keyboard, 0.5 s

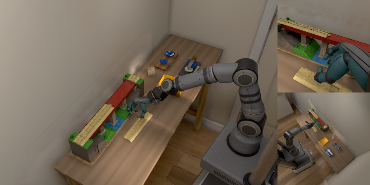R -38 1003 843, -32 83 -46, -85 -3 53, 14, tips 14 21 90, 14 58 92, 5 36 62. Base. Camera 1095, -1 71 70, 100 2 0

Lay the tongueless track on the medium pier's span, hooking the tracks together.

> d2 f38 w7
